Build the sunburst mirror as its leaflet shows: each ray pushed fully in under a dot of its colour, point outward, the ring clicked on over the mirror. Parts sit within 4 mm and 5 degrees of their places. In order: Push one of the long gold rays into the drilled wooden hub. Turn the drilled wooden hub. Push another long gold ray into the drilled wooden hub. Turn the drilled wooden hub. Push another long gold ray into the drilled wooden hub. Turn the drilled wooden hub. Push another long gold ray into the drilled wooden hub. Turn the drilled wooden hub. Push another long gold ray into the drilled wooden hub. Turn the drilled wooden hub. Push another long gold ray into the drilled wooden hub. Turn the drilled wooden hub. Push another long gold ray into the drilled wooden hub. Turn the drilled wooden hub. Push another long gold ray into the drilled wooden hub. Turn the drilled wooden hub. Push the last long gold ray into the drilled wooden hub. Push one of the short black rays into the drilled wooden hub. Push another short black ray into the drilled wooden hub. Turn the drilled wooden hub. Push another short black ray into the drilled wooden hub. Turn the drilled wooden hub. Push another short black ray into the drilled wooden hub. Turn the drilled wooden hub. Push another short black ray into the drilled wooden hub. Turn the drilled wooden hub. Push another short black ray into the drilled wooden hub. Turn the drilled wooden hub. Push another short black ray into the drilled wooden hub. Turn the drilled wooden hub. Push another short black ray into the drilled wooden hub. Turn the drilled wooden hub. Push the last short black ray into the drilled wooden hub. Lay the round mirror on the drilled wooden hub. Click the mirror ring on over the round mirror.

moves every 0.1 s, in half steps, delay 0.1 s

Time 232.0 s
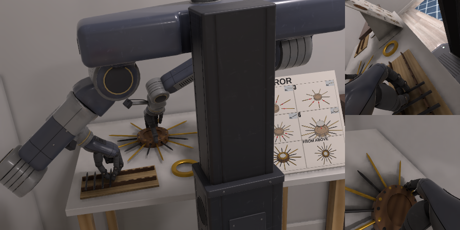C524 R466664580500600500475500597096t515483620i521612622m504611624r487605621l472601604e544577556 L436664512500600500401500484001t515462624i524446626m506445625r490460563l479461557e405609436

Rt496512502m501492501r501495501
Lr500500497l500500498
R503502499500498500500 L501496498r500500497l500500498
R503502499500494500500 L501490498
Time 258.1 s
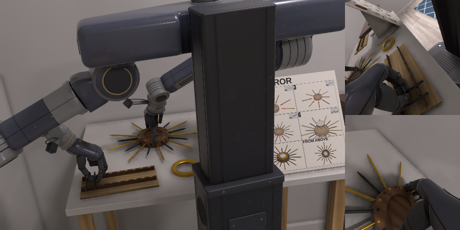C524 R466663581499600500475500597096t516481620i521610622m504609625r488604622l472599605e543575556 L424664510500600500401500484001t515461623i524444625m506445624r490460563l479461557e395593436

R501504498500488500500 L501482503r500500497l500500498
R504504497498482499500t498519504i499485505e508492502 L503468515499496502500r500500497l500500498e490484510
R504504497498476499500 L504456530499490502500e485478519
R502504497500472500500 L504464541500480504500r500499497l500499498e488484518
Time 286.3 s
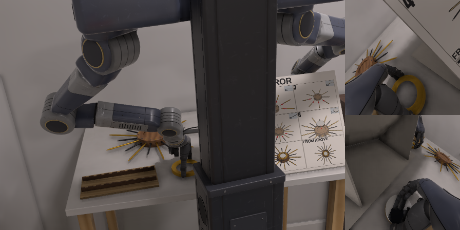C524 R585667570505598482404500472064t515507625i524586626m506586625r490540563l479539557e619573529 L495667524500600500485500401088t515505625i524401626m506402625r491460559l479460553e414600492

R480446512e505466507
R461432517500502500500r500500497e502458513 Lt500487502r499499499l500499499
R436430520500504500500t501515499i499493500r500500497l500500498e495462520
R417446518500506500500e487472523
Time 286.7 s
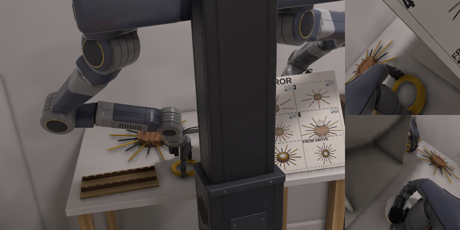C524 R576653574505598482404500473064t515507624i524585625m506585625r490540560l479540554e619565532 L495667524500600500485500401088t515505625i524401626m506402625r490459557l479459552e414600492

R403468514500510500500m500494499r500501497l500500498e477488529 Lr500499499l500499499
R396484513500514500500e471496532
R393490511499514502500e464502535
R394492510499514502500i499492500r500501499l500501499e463504534
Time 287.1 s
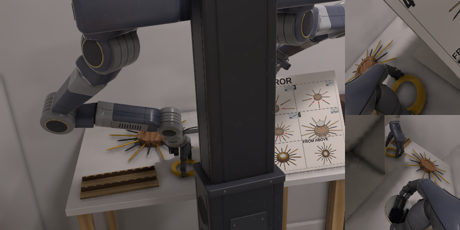C524 R554649577504598481402500482064t515507624i524586625m506586625r490540557l479540552e613563538 L495667524500600500485500401088t515505625i524401626m506402625r490458556l478458551e414600492

R392494509502514501500e457506536
R392496509502512501500e453502535
R393496507502512501500r499501499l500501499e448502535
R394496505502514501500e447504533
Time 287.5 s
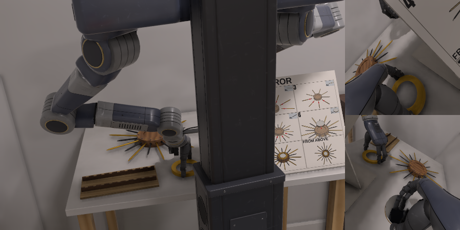C524 R530648580502598481400500492064t515507624i524586625m506586625r490541557l478541552e603563546 L495667524500600500485500401088t515505625i524401626m506402625r490458556l478458551e414600492

R393496502500514500500e440502533
R394496501500514500500e437502531
R394496498502514501500e433500529
R393498495502512501500e428498526
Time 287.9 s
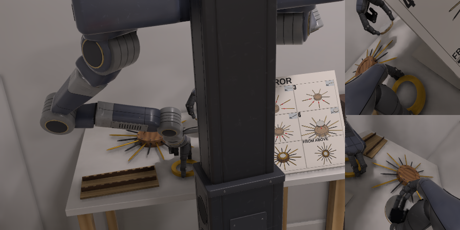C524 R507648580500598481400500502064t515507624i524586625m506586625r490542556l478542551e589563553 L495667524500600500485500401088t515505625i524401626m506402625r490458556l478458551e414600492

R395498496502512501500r500501500e423498523
R395500496502514501500e421500518
R395502496502514501500e414504514
R401508497500512500500e414510507
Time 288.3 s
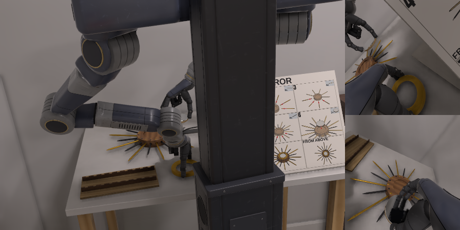C524 R483648580498598481401500512064t515507624i524586625m506586625r490542556l478542551e571563558 L495667524500600500485500401088t515505625i524401626m506402625r490458556l478458551e414600492

R411516499500512500500e420518499
R429522499502508501500e432522494
R453524499502504501500e447524493
R475518500e470520492
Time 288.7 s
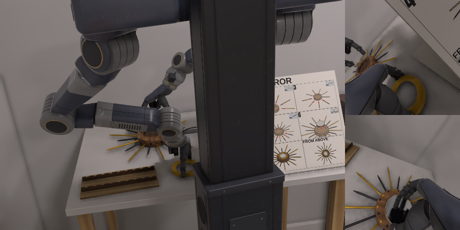C524 R468652580497598481402501517064t515507624i524586625m506586625r490543556l478542551e556567557 L495667524500600500485500401088t515505625i524401626m506402625r490458556l478458551e414600492

R491506500e490510494
Re499502497
hold
hold
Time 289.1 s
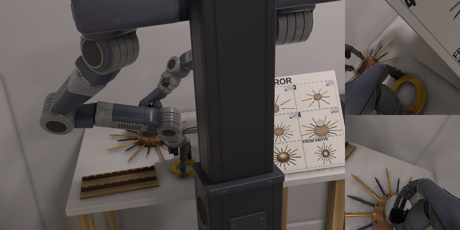C524 R466654580497598481402500518064t515507624i524586625m506586625r490543556l478542551e555568557 L495667524500600500485500401088t515505625i524401626m506402625r490458556l478458551e414600492

R503502499
R503510502 Li499504501r500499500
R503516502
R502516501
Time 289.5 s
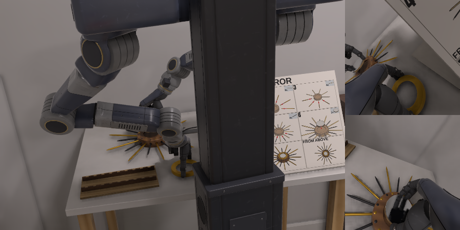C524 R466656581497598481402500518064t515507624i524586625m506586625r490543556l478542551e554570556 L495667524500600500485500401088t515505625i523401626m506402625r490457556l478458551e414600492

R501514498
R501510498
R501508498
R501506498
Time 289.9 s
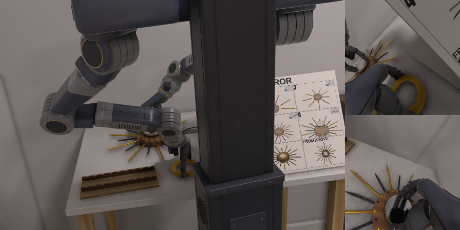C524 R466659581497598481402500518064t515507624i524586625m506586625r490543556l478542551e553573555 L495667524500600500485500401088t515505625i523401626m506402625r490457556l478458551e414600492

R501506498
R501504498
R502502497
hold
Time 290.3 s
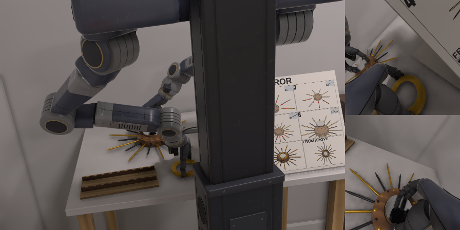C524 R466660581497598482402500518064t515507624i524586625m506586625r490543556l478542551e553574555 L495667524500600500485500401088t515505625i523401626m506402625r490457556l478458551e414600492

R504502497500500500500
hold
hold
hold
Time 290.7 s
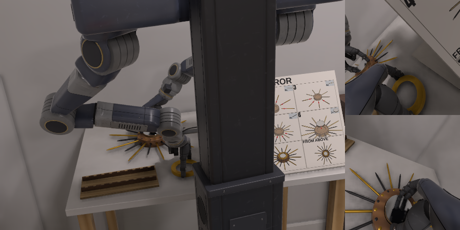C524 R466660581496598482402499518064t515507625i524586625m506586625r490543556l478542551e554574555 L495667524500600500485500401088t515505625i523401626m506402625r490457556l478458551e414600492

Rt501514500
R502502497t500507500i500496500m500497500
Rt500499500i500501500m500501500
Rt500499500i500502500m500502500
Rt500498500i500503500m500503500
Rt500497500i500504500m500505500
Rt500492500i500508500m500510501r500499502l500499502
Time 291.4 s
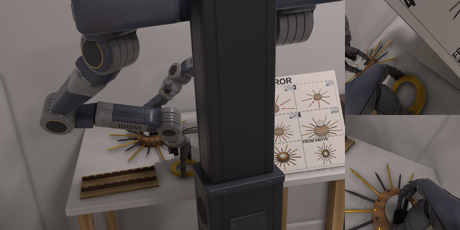C524 R466660581496598482402500518070t515504624i524590626m506588624r490543556l478542551e554574555 L495667524500600500485500401088t515505625i523401626m506402625r490457556l478458551e414600492

Rt500493500m500511501r500499504l500499503
Rm500511501r500497505l501497504
Rm500510501r500499506l501499505
hold
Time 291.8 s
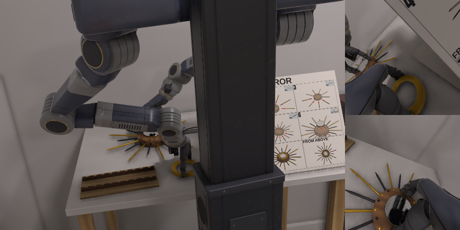C524 R466660581496598482402499518084t515497624i524595626m506597625r490540561l479539555e554574555 L495667524500600500485500401088t515505625i523401626m506402625r490457556l478458551e414600492

R499496497r500501503l500500503 L501496498
R502490497r500500502 L501490498t499488501
R508470498m500499500r500500502l500500502 L496470503
R521446500m500495500e529456514 L491448504
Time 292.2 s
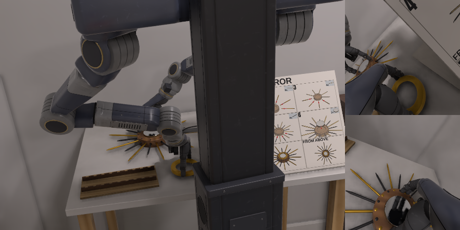C524 R467657581496598482402500518086t515497624i524595626m506602626r490540565l478539558e555572556 L494664524500600500485500401088t515505625i523401626m506402625r490457556l478458551e413599492

R545436502502498501500r500500501e550444517 L481434517
R569438504504496500500m500496500 L472430537500504500500
R586454507507494499500 L465444558500506500500
R597472511508492498500e583472496 L462466577500506500500e467442514
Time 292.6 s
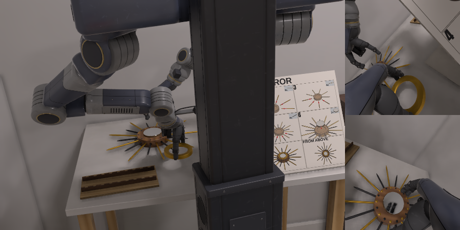C524 R480645582497599485401499516084t515497624i524595626m506596625r490540566l478539559e570560558 L488651532500600500483500402088t515505624i523402627m506402625r490457556l478458551e406590493

R602484511508492498500e582482488 L458484587500504500500e474444518
R603488512507492499500e580490483 L458492589502504501500e481450517
R602490511507492499500 L458494587503506499500e488452518
R603490512508494498500 L458496587501506498500
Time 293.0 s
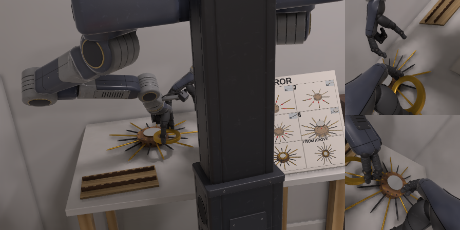C524 R503642586498600492400499510084t515497624i524595626m506596625r490540566l478539559e589556554 L479648552500600500479500402088t515505624i523402627m506402625r490457556l478458551e402579497

R603490512508494498500 L458498589500504500500
R601490513507492499500e568500465 L458500589500504500500e504460530
R595492510507492499500e558500466 L461506582503506499500e508464530
R588492510507494499500e551500466 L464514574503504499500t501487502
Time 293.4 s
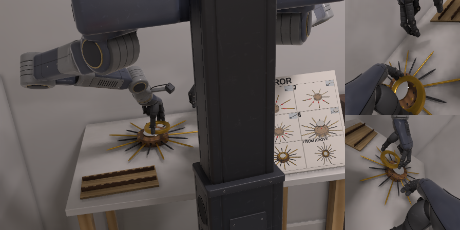C524 R525640589499600498400499505084t515497624i524595626m506596625r490540566l478539559e604556546 L470649571500600500475500403088t515505624i523402627m506402625r490457556l478458551e402570503

R573492509505496498500 L472520555
R554494505 L480522537
R531496501 L488516518502502501500
R512498500 L494506506
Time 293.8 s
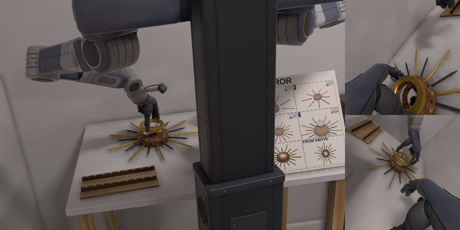C524 R537639590499600500400499503084t515497624i524595626m506596625r490540566l478539559e612557541 L466653581500600500474500404088t516505625i523401626m506403625r490457556l478458551e405569507

hold
hold
L500502496
L501508494
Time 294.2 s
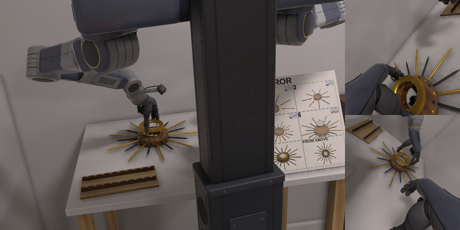C524 R537639591500600500400500503084t515497624i524595626m506596625r490540566l478539559e611557541 L466654581500600500473500404088t516505625i523401626m506403625r490457556l478458551e405569507

L501516494
L500518496
L501514498
L501510498t499487502i499503501
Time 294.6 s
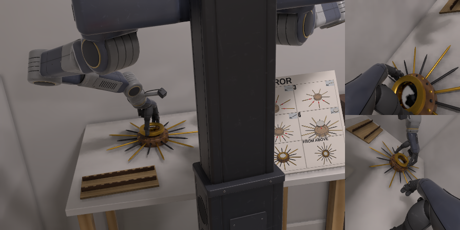C524 R537639591500600500400500503084t515497624i524595626m506596625r490540566l478539559e611557541 L466658581500600500473500404088t516505625i523401626m506403625r490457556l478458551e406572507

L499508497
L499508497
L499506497
L501506498
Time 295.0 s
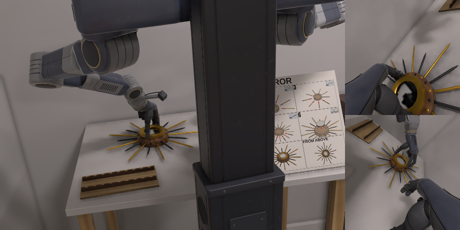C524 R537639591500600500400500503084t515497624i524595626m506596625r490540566l478539559e611557541 L466659581500600500473500404088t515505625i523401627m506403625r490457556l478458551e406574507

L501506498
L499508497
L499510497
hold
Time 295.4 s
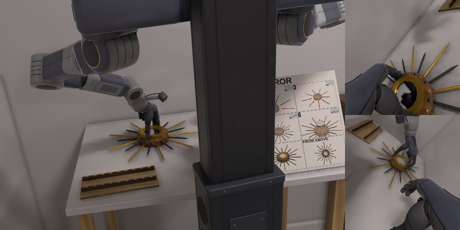C524 R537639591500600500400500503084t515497624i524595626m506596625r490540566l478539559e611557541 L466660581500600501473501404088t515506625i523401627m506403625r490457556l478458551e407575507

hold
L498500499500500500500
hold
hold
hold
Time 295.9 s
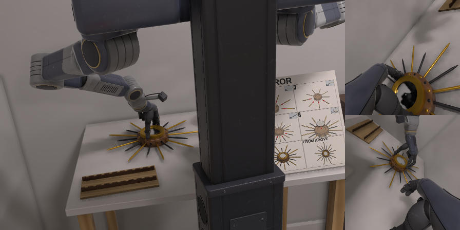C524 R537639591500600500400500503084t515497624i524595626m506596625r490540566l478539559e611557541 L466660581500600501473501404088t515506624i523402627m506403625r490457556l478458551e406575507

L499498497
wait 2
Lt498486502i501502500m501508500
Lt498487502
Lt499494501i500501500m500504500
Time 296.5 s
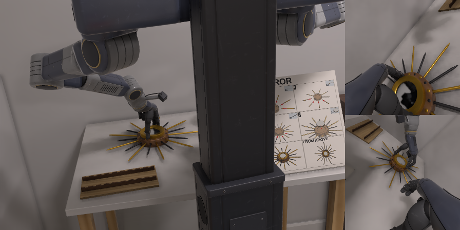C524 R537639591500600500400500503084t515497624i524595626m506596625r490540566l478539559e611557541 L466660581500600501473501404088t515506624i523402627m507403625r490457556l478458551e406574506

Lt501500500i499499500m499500500
Lt500501500i499498499m500498500
Lt500502500m500497500
L499500497t500503499m500496500
Lt500503499m500496500
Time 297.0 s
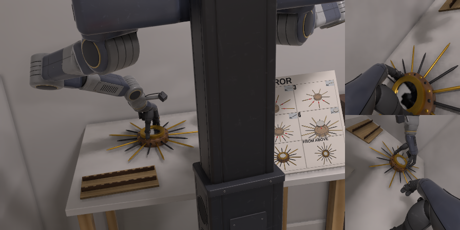C524 R537639591500600500400500503084t515497624i524595626m506596625r490540566l478539559e611557541 L466660581500600501473501404092t515509624i523402627m506401625r490457556l478458551e406575506

Li500497499
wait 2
Li500497499
Li500497499
hold
Li500496499
hold
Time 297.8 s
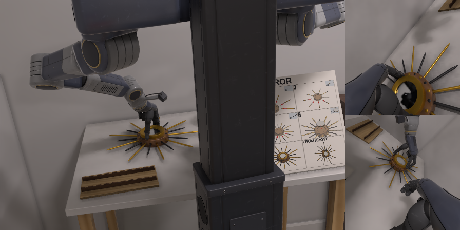C524 R537639591500600500400500503084t515497624i524595626m506596625r490540566l478539559e611557541 L466660581500600501473501404096t515511623i523401626m506398625r490457556l478458551e406575506

hold
Lm500497500r500501502l500501501
L501498498i501498499r500502506l500502505
Lr500501505l500501504
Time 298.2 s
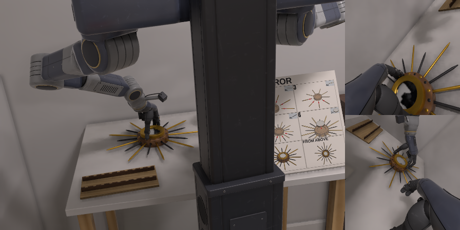C524 R537639591500600500400500503084t515497624i524595626m506596625r490540566l478539559e611557541 L466660581500600501473501404096t515511623i523397625m506396625r490458557l478459551e406575506

Li501498499r500501503l501502504
Lr500500502l501501504
Lr500500502l501501504
Li500495498r500500502
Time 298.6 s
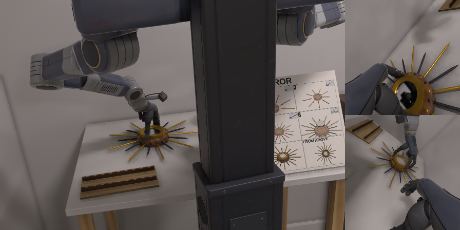C524 R537639591500600500400500503084t515497624i524595626m506596625r490540566l478539559e611557541 L466660581500600501473501404096t515511623i523400626m506395625r490459562l479461557e406575506

Lr500500502
Lr500500502l500500501
hold
Lr500501502
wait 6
L499498497
L499494497498500499500
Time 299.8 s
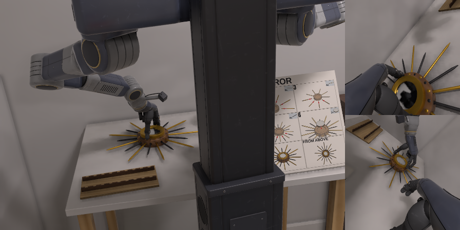C524 R537639591500600500400500503084t515497624i524595626m506596625r490540566l478539559e611557541 L466660581500600501473501404096t515511623i523399626m506395625r490460566l479461559e406575506

L495476493
L487452486500498500500
L467442473500492500500
L446448454500482500500e455468450
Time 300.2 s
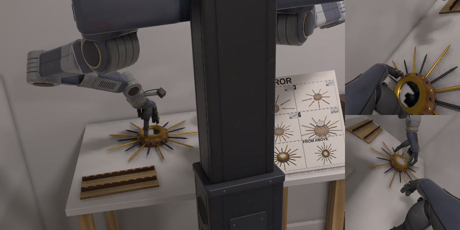C524 R537639591500600500400500503084t515497624i524595626m506596625r490540566l478539559e611557541 L464653579500600500475500403096t515511623i523399626m506395625r490460566l479461559e402569503

L429462442500476500500
L421478436500474500500
L420488435500474500500
L421490433497474501500e467490415
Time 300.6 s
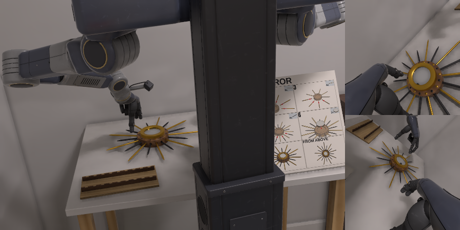C524 R537639591500600500400500503084t515497624i524595626m506596625r490540566l478539559e611557541 L446645565500600501495501400096t515511623i523399626m506395625r490460566l479461559e392568485

L421488433497474501500e473482416
L420488435500474500500e480482413
L420488435500476500500e486484410
L420488435499476502500e491480413
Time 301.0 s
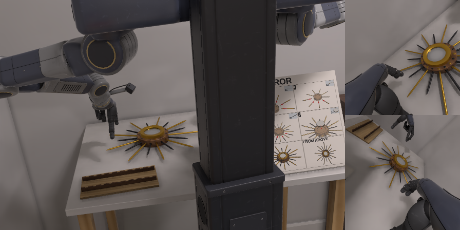C524 R537639591500600500400500503084t515497624i524595626m506596625r490540566l478539559e611557541 L430643552500600501512501401096t515511623i523399626m506395625r490460566l479461559e387564464

L425490438497476501500e497478423
L431490443498476499500e502478430
L444490453500484500500e504476443
L458492465500492500500
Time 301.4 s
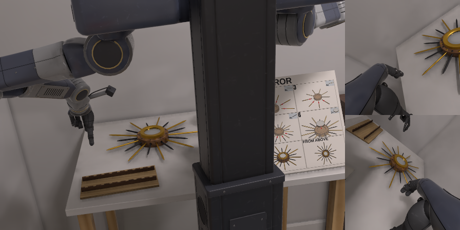C524 R537639591500600500400500503084t515497624i524595626m506596625r490540566l478539559e611557541 L414641539501600500530500404096t515511623i523399626m506395625r490460566l479461559e387560448

L476496477
hold
hold
hold
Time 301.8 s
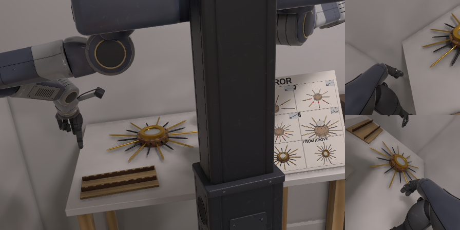C524 R537639591500600500400500503084t515497624i524595626m506596625r490540566l478539559e611557541 L410640536501600500531500405096t515511623i523399626m506395625r490460566l479461559e388557444

hold
R502498497
L503498499
hold
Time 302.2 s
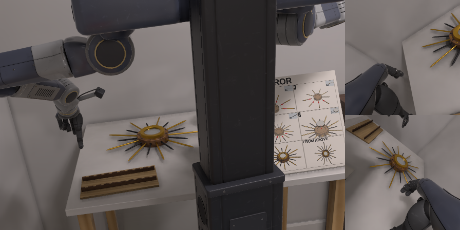C524 R537639590500600500400500503084t515497624i524595626m506596625r490540566l478539559e611557541 L410640536501600500531500405096t515511623i523399626m506395625r490460566l479461559e388557444

hold
hold
hold
hold
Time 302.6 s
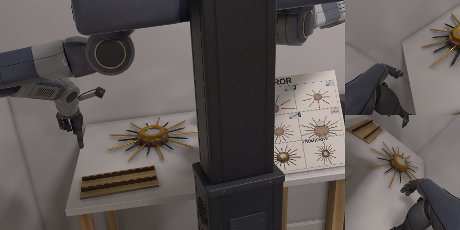C524 R537639591500600500400500503084t515497624i524595626m506596625r490540566l478539559e611557541 L410640536501600500531500405096t515511623i523399626m506395625r490460566l479461559e388557445

hold
hold
hold
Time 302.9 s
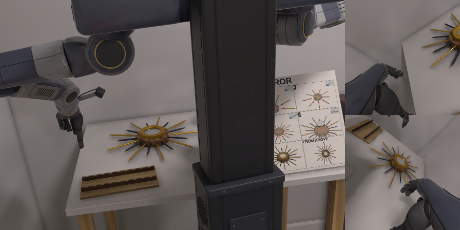C524 R537639590500600500400500503084t515497624i524595626m506596625r490540566l478539559e611557541 L410640536501600500531500405096t515511623i523399626m506395625r490460566l479461559e388557445

hold
hold
hold
hold
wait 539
done
